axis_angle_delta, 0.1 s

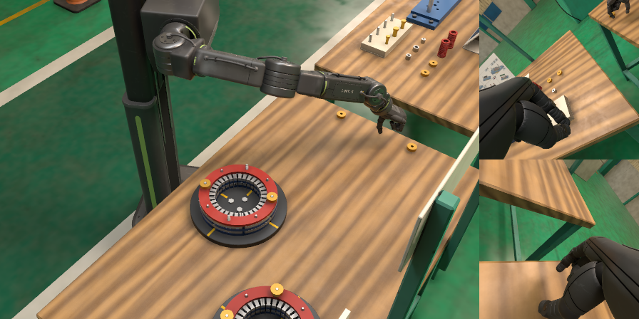R 707 -97 39, 0 0 -100, 94 34 0, 29, tips 13 11 104, 13 67 106, 5 37 62, -8 34 55, -17 33 50. L 454 359 238, 0 0 -100, -95 30 0, 0, tips 12 -33 103, 16 -41 105, 5 -37 57, -8 -34 51, -18 -34 46. Base. Camera 480 -1365 1172, -13 68 -72, 98 18 -1

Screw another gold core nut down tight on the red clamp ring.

right position: 0.1 -0.1 0.0; rotation: 0.91 0.35 0.23 0.1; gripper: 2.8; thumb: 0.0 0.0 0.0; middle: 0.0 -0.1 0.0; ring: 0.0 0.0 0.0; little: 0.0 0.0 0.0
left position: 0.0 -0.1 0.0; thumb: 0.0 -0.4 -0.1; index: 0.0 -0.1 0.0; middle: 0.0 0.0 0.1; ring: 0.0 0.0 0.0; little: 0.0 0.0 0.0
base: 4.0 -2.0 0.0
